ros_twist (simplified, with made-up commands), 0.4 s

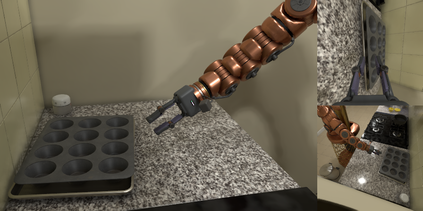R 261 698 80, -16 86 -48, 5 49 87, 28. Camera -483 827 438, 91 -17 -37, -18 -98 -1

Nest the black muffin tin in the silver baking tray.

twist: {linear: {x: -0.012, y: -0.055, z: 0.027}, angular: {x: 0.00, y: 0.00, z: 0.00}}
gripper: {position: 0.028}
